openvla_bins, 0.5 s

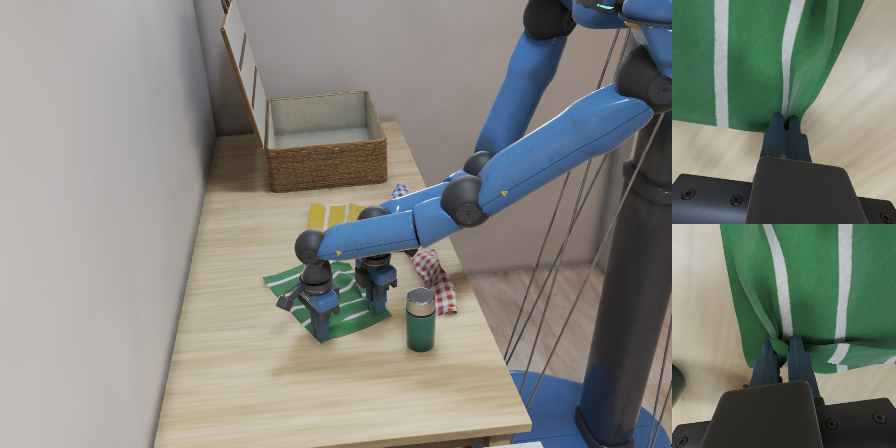R 93 189 1439, 5 85 52, -54 -41 73, 13. L -33 239 1373, 6 86 51, 54 40 -74, 3. Base. Camera 926, -6 -85 -52

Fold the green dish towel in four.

128 126 127 127 128 128 113 128 128 128 128 128 128 15 128 128 128
